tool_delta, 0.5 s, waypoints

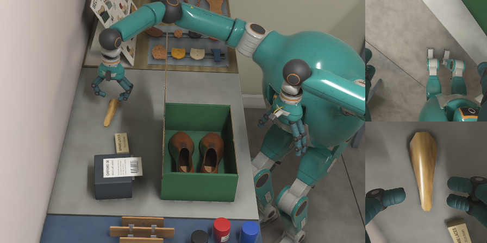R -187 1171 1424, 0 100 -5, 99 0 -16, 46, tips 0 -32 130, 12 31 131, -12 31 131. L 340 1043 1117, 0 100 0, -68 0 73, 126, tips 0 75 145, 12 -74 147, -12 -74 147. Base. Camera 1231, 3 67 75, 100 -5 0

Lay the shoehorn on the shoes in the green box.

R501500558500500500500t500500501i500500500m500500500 L500500500 B500500500
